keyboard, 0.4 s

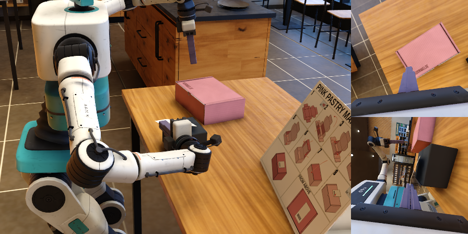R -27 608 1231, -36 9 93, 3 100 -9, 0. L 78 544 1676, 16 99 3, 0 3 -100, 0. Base. Camera 1511, 1 43 90, 100 -1 0

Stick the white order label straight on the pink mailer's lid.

R> d15 r40 w30 L> d74 r27 s54 k1 j6
